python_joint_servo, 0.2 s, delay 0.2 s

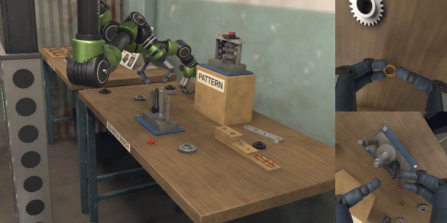R joints -45 -12 126 -46 -100 -113, 365 -68 166, 9 -5 -100, -80 59 -10, 36, tips 0 -27 129, 12 26 130, -12 26 130. L joints -3 25 58 -12 -44 -161, 678 204 21, 0 0 -100, 99 17 0, 15, tips 0 16 128, 12 -15 130, -12 -16 130. Torso joints 761. Base. Camera -224 -1330 529, 43 84 -32, 90 -44 3
right.servo_j([-0.783, -0.205, 2.192, -0.798, -1.742, -1.964])
right.gripper.move(0.036)
right.move_thumb(0.000, -0.027, 0.129)
right.move_index(0.012, 0.026, 0.130)
right.move_middle(-0.012, 0.026, 0.130)
left.servo_j([-0.056, 0.431, 1.008, -0.213, -0.760, -2.811])
left.gripper.move(0.015)
left.move_thumb(0.000, 0.016, 0.128)
left.move_index(0.012, -0.015, 0.130)
left.move_middle(-0.012, -0.016, 0.130)
torso.move(0.761)
base.move(0.000, 0.000, 0.000)

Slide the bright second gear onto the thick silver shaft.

right.servo_j([-0.636, -0.351, 2.287, -0.779, -1.744, -1.897])
right.gripper.move(0.033)
right.move_thumb(0.000, -0.025, 0.129)
right.move_index(0.012, 0.025, 0.131)
right.move_middle(-0.012, 0.025, 0.131)
left.servo_j([-0.205, 0.203, 1.476, -0.250, -1.025, -2.751])
left.gripper.move(0.000)
left.move_thumb(0.000, 0.008, 0.125)
left.move_index(0.012, -0.007, 0.127)
left.move_middle(-0.012, -0.009, 0.127)
